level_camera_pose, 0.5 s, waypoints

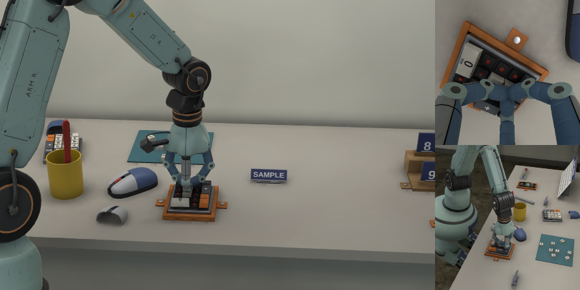R -60 758 1319, 0 100 0, 5 0 100, 0, tips 0 -7 133, 7 4 133, -6 3 133. Base. Camera 1592, 0 45 89, 100 0 0
R485690580500600500505500600000t500500500i500500500m500500500 B500500500

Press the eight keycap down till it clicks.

R485692580500600500507500600021t500521483i475485473m525486472
